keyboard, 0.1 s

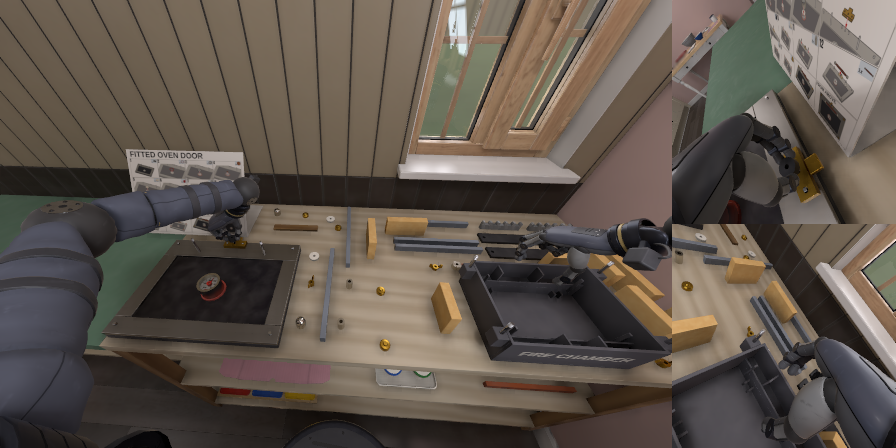R 463 414 312, 0 100 0, -45 0 89, 63, tips 15 8 124, 23 86 126, 6 86 125, -10 40 66, -21 39 60. L -342 525 519, 0 100 1, 100 0 -9, 17, tips 15 -31 124, 24 -62 125, 7 -63 125, -10 -43 56, -22 -42 50. Base. Head 8 42. Camera 599, 0 67 74, 100 0 0

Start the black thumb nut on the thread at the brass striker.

L> f2 x15
